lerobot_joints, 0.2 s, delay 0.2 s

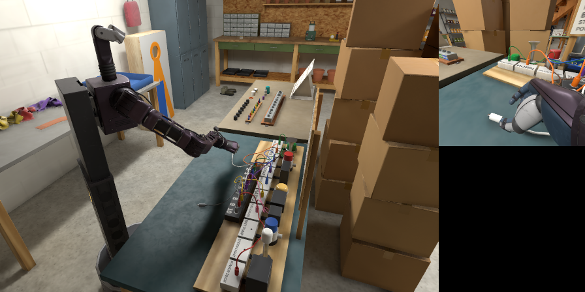R joints 46 39 -76 83 3 -47 133, 605 -159 52, 45 46 -77, 72 -69 0, 18, tips 13 18 105, 13 61 105, 5 36 62, -8 34 56, -18 33 50. Torso joints 741. Base. Camera -213 -1215 838, 49 72 -50, 82 -57 -2
{"j1.pos": 45.7, "j2.pos": 38.6, "j3.pos": -75.6, "j4.pos": 82.7, "j5.pos": 2.7, "j6.pos": -46.6, "j7.pos": 133.2, "grip.pos": 23, "thumb_x.pos": 12.6, "thumb_y.pos": 17.7, "thumb_z.pos": 104.9, "index_x.pos": 13.0, "index_y.pos": 60.8, "index_z.pos": 105.4, "middle_x.pos": 5.1, "middle_y.pos": 36.4, "middle_z.pos": 61.9, "ring_x.pos": -8.5, "ring_y.pos": 33.7, "ring_z.pos": 55.7, "little_x.pos": -18.3, "little_y.pos": 33.1, "little_z.pos": 50.0, "t1.pos": 741.3, "forward.pos": 0.0, "left.pos": 0.0, "turn_left.pos": 0.0}

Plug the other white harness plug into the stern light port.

{"j1.pos": 43.9, "j2.pos": 31.1, "j3.pos": -74.6, "j4.pos": 70.7, "j5.pos": -1.4, "j6.pos": -41.8, "j7.pos": 134.7, "grip.pos": 12, "thumb_x.pos": 12.6, "thumb_y.pos": 24.2, "thumb_z.pos": 104.9, "index_x.pos": 13.0, "index_y.pos": 55.3, "index_z.pos": 105.4, "middle_x.pos": 4.8, "middle_y.pos": 36.6, "middle_z.pos": 61.7, "ring_x.pos": -8.5, "ring_y.pos": 33.7, "ring_z.pos": 55.8, "little_x.pos": -18.1, "little_y.pos": 33.3, "little_z.pos": 49.3, "t1.pos": 741.3, "forward.pos": 0.1, "left.pos": 0.1, "turn_left.pos": 0.0}
